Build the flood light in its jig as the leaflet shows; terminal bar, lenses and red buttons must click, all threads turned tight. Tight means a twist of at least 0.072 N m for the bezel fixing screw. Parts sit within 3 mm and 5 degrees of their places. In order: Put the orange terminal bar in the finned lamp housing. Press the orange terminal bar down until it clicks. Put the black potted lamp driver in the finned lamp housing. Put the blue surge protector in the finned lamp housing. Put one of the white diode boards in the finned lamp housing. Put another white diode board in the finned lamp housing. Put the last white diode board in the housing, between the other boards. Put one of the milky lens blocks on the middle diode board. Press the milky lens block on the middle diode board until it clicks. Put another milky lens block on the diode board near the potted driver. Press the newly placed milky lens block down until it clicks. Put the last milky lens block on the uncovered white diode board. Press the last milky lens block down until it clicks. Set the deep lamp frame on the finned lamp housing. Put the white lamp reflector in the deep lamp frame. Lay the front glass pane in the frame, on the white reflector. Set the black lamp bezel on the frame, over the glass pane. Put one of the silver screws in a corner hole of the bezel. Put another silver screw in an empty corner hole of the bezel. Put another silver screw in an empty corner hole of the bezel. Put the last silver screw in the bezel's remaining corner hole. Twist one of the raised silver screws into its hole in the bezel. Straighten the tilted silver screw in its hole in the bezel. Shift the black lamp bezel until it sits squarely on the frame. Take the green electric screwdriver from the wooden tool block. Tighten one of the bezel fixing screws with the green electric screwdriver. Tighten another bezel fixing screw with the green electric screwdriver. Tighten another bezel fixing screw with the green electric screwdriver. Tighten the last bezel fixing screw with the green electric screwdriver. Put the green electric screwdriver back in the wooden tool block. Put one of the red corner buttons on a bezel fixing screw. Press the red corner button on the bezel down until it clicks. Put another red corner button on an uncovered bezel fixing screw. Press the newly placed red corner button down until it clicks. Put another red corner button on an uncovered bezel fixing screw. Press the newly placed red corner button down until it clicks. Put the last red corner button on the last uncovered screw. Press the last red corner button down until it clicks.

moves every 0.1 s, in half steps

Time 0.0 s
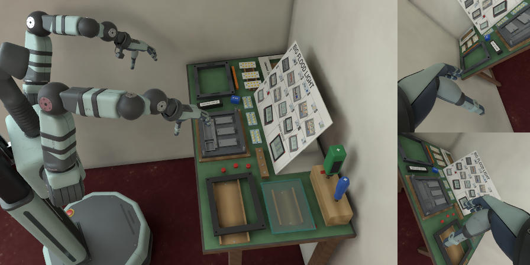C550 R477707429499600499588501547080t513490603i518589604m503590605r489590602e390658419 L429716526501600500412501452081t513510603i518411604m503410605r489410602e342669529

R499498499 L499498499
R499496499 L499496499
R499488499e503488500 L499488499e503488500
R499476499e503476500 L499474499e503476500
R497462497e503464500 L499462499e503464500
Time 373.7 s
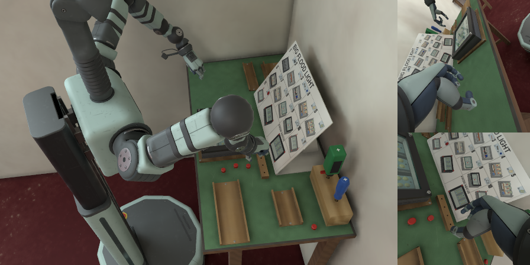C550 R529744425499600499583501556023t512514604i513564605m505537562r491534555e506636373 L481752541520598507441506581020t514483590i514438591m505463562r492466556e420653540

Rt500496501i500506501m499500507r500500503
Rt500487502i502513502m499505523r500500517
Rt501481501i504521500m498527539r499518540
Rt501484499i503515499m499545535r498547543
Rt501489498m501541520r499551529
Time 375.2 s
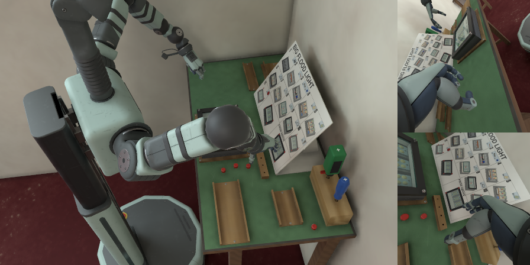C550 R534738422499600499574501568075t513495604i517581607m504585605r490585602e504634365 L481753541520598507441506581020t514483590i514438591m505463562r492466556e420653540

R566424457497446497500m500496500r500496500
R582420457499440499500
R592424462497436497500i501503498
R600432468499434496500i501503498
R602442471499436496500i500506498
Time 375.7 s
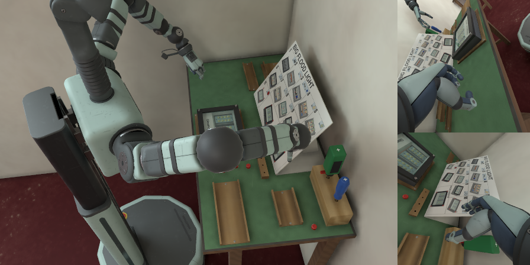C550 R557719413503600499528501596069t513499604i518579607m504581605r490581602e499635352 L481752541520598507441506581020t514483590i514438591m505463562r492466556e420653540

R599448476499442496500t500506501i500504499m500498500
R593452479499446496500t500499500i500506498m500499500
R579462481500454497500i500502499
R568470483500462497500i500501499
R559476485500468497500i500501499
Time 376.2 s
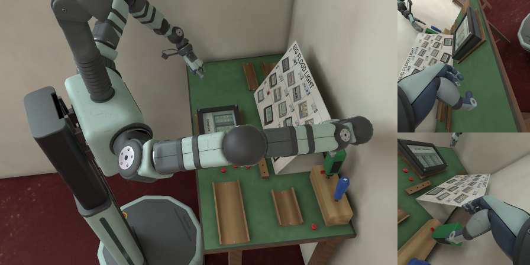C550 R578710409505600500488500599069t513498604i517580607m504580605r490581602e512648363 L481753541520598507441506581020t514483590i514438591m505463562r492466556e420652540

R548490487500474497500i500503498
R535506488500482497500i500504498
R519512491500490500500t500504500i500507498
R504510496t500512501i500502499m500497500
R497506500t500519501i500497501m500495500
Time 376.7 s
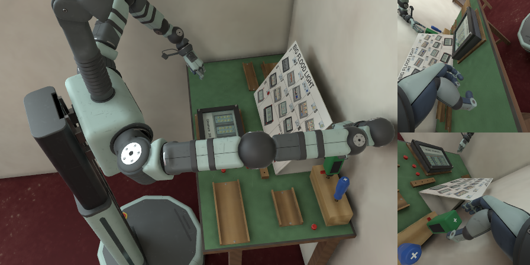C550 R587711407506600502473500596065t513502605i517580607m504580605r490581602e520664372 L481753541520598507441506581020t514483590i514438591m505463562r492466556e420652540

Rt500496500i501501499m500501500
Ri501502498
hold
hold
hold
hold
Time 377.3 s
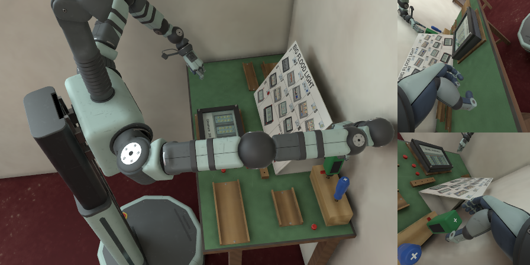C550 R587711407506600501473500596069t513498605i518580605m504580605r490581602e520664372 L481753541520598507441506581020t514483590i514438591m505463562r492466556e420652540

R493498498
R492498499
hold
hold
hold
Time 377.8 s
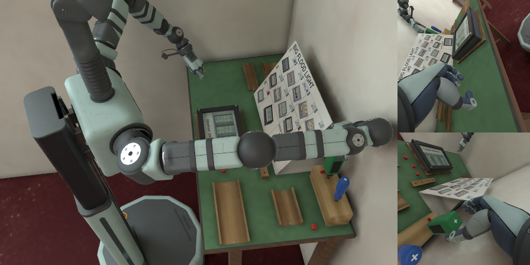C550 R586711407506600501473500596069t513498605i518580605m504580605r490581602e520663371 L481752541520598507441506581020t514483590i514438591m505463562r492466556e420652540

R493514498
R490530498501502499500
R492540497
R495542497
R497544500
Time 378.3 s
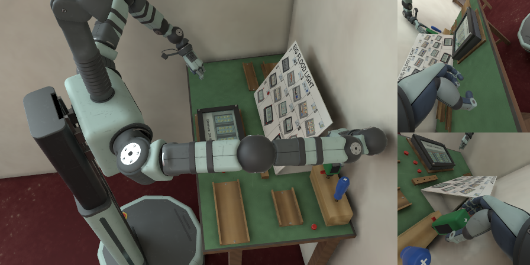C550 R585720407506600502474500597069t513498605i518580605m504580605r490581602e519664369 L481752541520598507441506581020t514483590i514438591m505463562r492466556e420652540

R497540500
R497530500
R496520498
R496510498
R496504498
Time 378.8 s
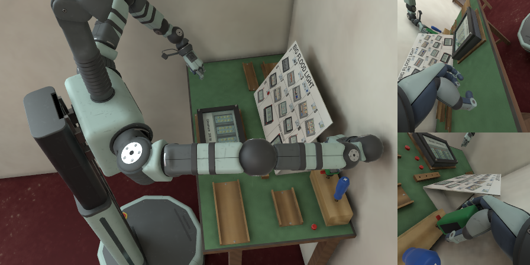C550 R586726407506600502474500597069t513498605i518580605m504580605r490581602e520668369 L481752541520598507441506581020t514483590i514438591m505463562r492466556e420652540

R496500498
hold
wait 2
Rt500502500i500496500m500496500r500497500
Rt500504500i500495500m500495500r500495500
Ri500495500m500495500r500495500
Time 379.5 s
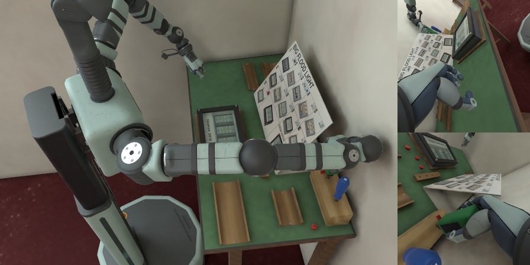C550 R586726407506600502474500597063t513501605i518576605m504577605r490578602e520668369 L481752541520598507441506581020t514483590i514438591m505463562r492466556e420652540

Rt500504500i500495500m500495500r500495500
Rt500504500i500495500m500495500r500495500
Ri500495500m500495500r500495500
Rt500503500i500495500m500495500r500495500
Rt500503500i500495500m500495500r500495500
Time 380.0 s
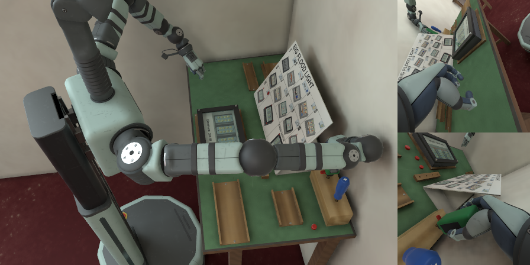C550 R586726407506600502474500597051t513506605i518569605m504569605r490570602e520668369 L481753541520598507441506581020t514483590i514438591m505463562r492466556e420652540

Rt500504500i500495500m500495500r500495500
Ri500495500m500495500r500495500
Rt500504500i500495500m500495500r500495500
Rt500504500i500501500m500495500r500495500
Rt500504500i500502500m500495500r500495500
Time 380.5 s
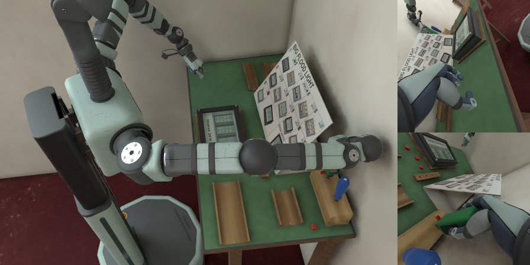C550 R585726407506600502474500597041t513510605i518565605m504562605r490563602e520668369 L481753541520598507441506581020t514483590i514438591m505463562r492466556e420652540

Rt500500499m500495500r500495500
Rt501521496i499487498m500494498
Rt504541485i499474493m500488495
Rt506554472i499468488m500483493r500491498
Rt506552472
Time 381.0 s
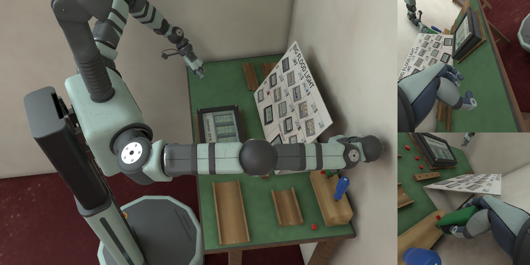C550 R586726407506600502474499597035t514514604i518563605m503561605r490559602e520668369 L481753541520598507441506581020t514483590i514438591m505463562r492466556e420652540

Rt506553470i499466486m501480492r500490497
hold
hold
hold
R496494504
R494486505500500500500
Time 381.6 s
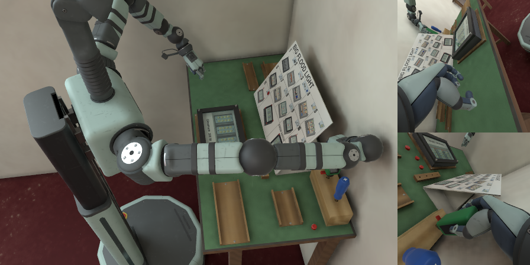C550 R585726407506600502474500597035t514514605i517562605m504561605r489559602e520668369 L481753541520598507441506581020t514483590i514438591m505463562r492466556e420652540

R494472505
R494458502
R494448502
R494436502
R496432501
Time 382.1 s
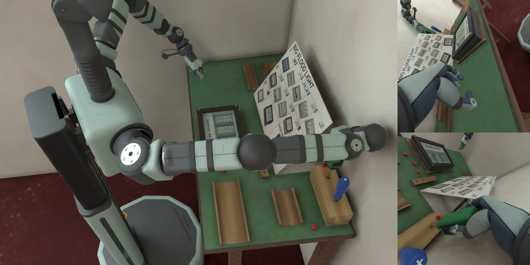C550 R585716407506600501474500597035t514513605i517562605m504560605r489558602e519663370 L481752541520598507441506581020t514483590i514438591m505463562r492466556e420652540

R494436500
R486450499
R477462499
R468466497
R459462496
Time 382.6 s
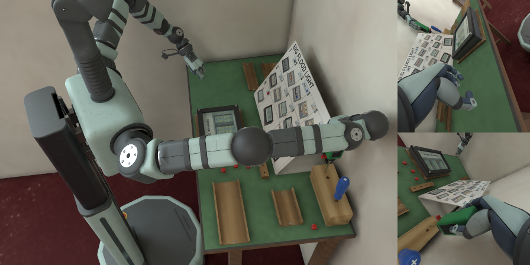C550 R581704407506600502474500597035t514513605i517562605m504560605r489558602e516654367 L481753541520598507441506581020t514483590i514438591m505463562r492466556e420652540

R456466496
R460474498
R475486498
hold
hold
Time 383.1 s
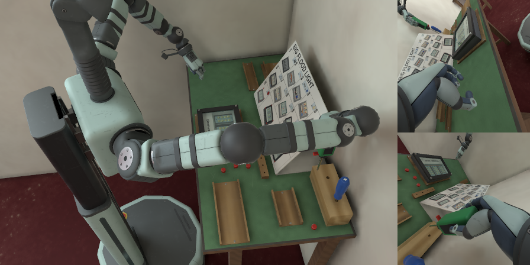C550 R575700407506600502475500597035t514513605i517562605m504560605r489558602e511645363 L481752541520598507441506581020t514483590i514438591m505463562r492466556e420652540

Rt504553469r501491498
hold
R496494498500500500500
B496502500
B485507501
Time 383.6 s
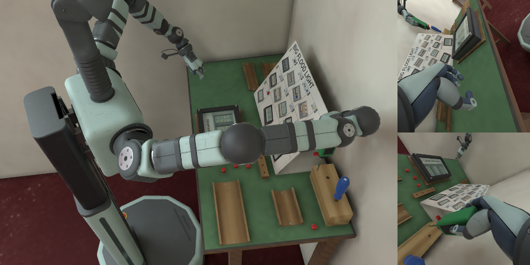C550 R575700407505600502475500597035t513514604i517562605m504561605r489559602e510645363 L480753541520598507441506581020t514483590i514438591m505463562r492466556e419652540

B470513502
B458518503
B455520504
B460518504
B473512502
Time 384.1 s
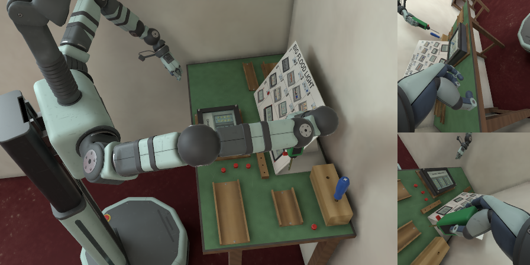C550 R550698407507600502473500596035t513514604i517562605m504561605r489559602e490645362 L454752541521597508440507580020t514483590i514438591m505463562r492466556e397652539

hold
Rr501490497
hold
hold
hold
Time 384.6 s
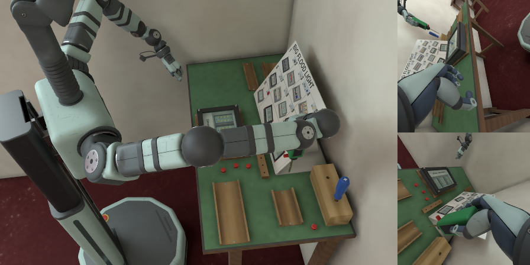C550 R553701407505600501473500596035t513514604i517562605m504561605r490559602e488646363 L457753541520598508440506580020t514483590i514438591m505463562r492466556e395653539

hold
hold
hold
hold
hold
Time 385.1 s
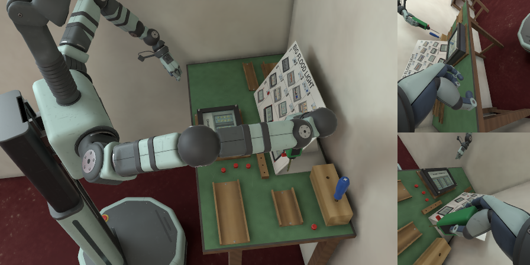C550 R552700407506600501473500596035t513514604i517562605m504561605r490559602e488646363 L456753541520598508440506580020t514483590i514438591m505463562r492466556e395653539

R485494510500506500500
R473494527500512500500
R462500547500520500500
R454506560500526500500
R448510568500530500500
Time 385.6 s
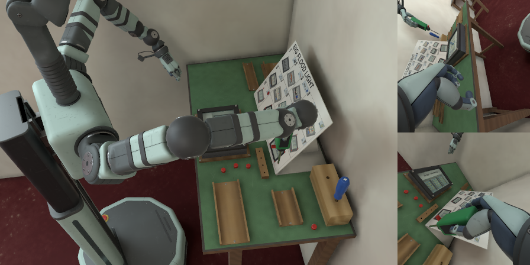C550 R544701417505600500489500599035t513513604i517562605m504561605r490559602e483638363 L455752541520598508440506580020t514483590i514438591m505463562r492466556e395652539

R445510570500532500500
R443510572500534500500
R442510573501534499500
R443512572501534499500
R446512572500532500500
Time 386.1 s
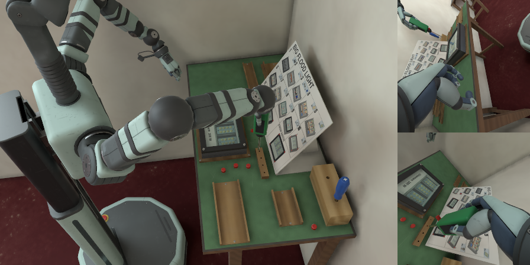C550 R530705436506600498519501598035t513514604i517562605m504561605r490559602e475628368 L455752541520598508440506580020t514483590i514438591m505463562r492466556e395652539

R449512569500530500500
R452512561500528500500
R463510546501522499500
R474510531501516499500
R485510513e508506515
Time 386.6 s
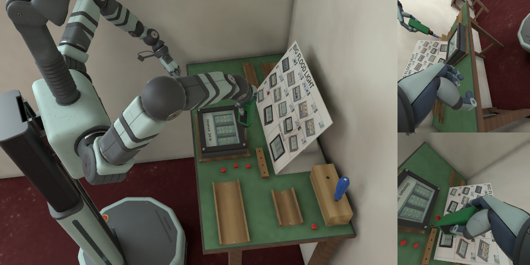C550 R521709449506600497539501592035t513514604i517562605m504561605r490559602e472624377 L455753541520598507440506580020t514483590i514438591m505463562r492466556e395652539

R494510502
R499506496500500500500
hold
hold
R499496499500500500500
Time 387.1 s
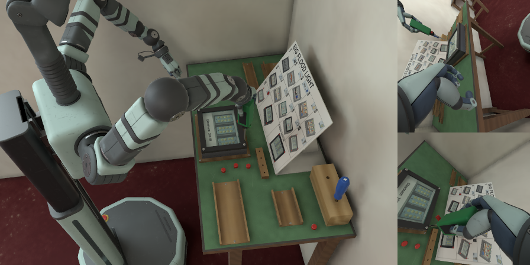C550 R520711449506600497539501592035t513514604i517562605m504561605r490559602e473625378 L455753541520598508440506580020t514483590i514438591m505463562r492466556e395652539

hold
hold
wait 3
R500496497
hold
hold
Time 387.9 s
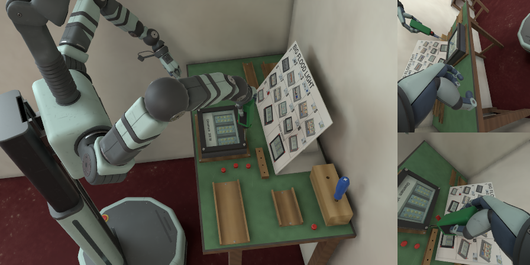C550 R521711449505600497539501592035t513514604i517562605m504561605r490559602e473625378 L455753541520598507440506580020t514483590i514438591m505463562r492466556e395652539

hold
R497500497497500503500t504553470m500481493r501489496
R496504498496500504500
R497504500494500502500
R497502500
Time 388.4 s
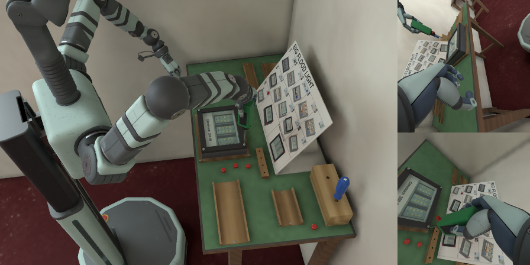C550 R521712449503600494539504592035t512513604i517562605m504561605r490559602e473625379 L455753541520598508440506580020t514483590i514438591m505463562r492466556e395652539

R499500499500500500500
hold
hold
hold
hold
R497498500
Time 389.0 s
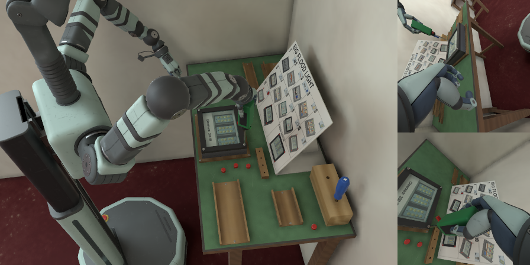C550 R521712449503600494539504592035t512513604i517562605m504561605r490559602e474625380 L455753541520598508440506580020t514483590i514438591m505463562r492466556e395652539

R499498501
hold
hold
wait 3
R496498498
R496500498
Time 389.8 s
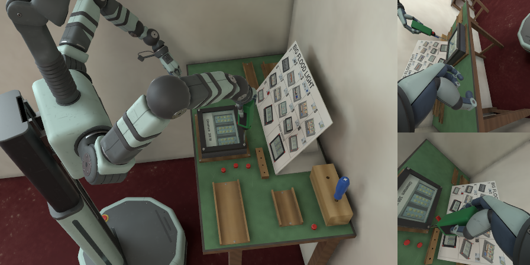C550 R520712449503600494539504592035t512513604i517562605m504561605r490559602e474625380 L455753541520598508440506580020t514483590i514438591m505463562r492466556e395652539

R496502498
hold
R499502499
R499502499
R499504499
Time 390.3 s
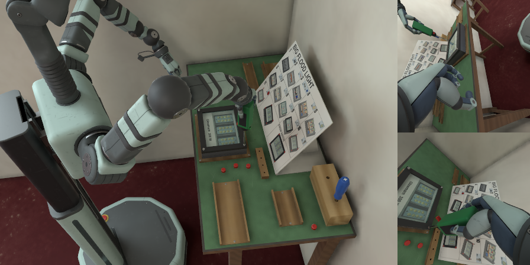C550 R520714449503600494539504592035t512513604i517562605m504561605r490559602e474626380 L455753541520598508440506580020t514483590i514438591m505463562r492466556e395652539

R497502497
hold
R499502496t506553470i499468487r501490497
hold
hold
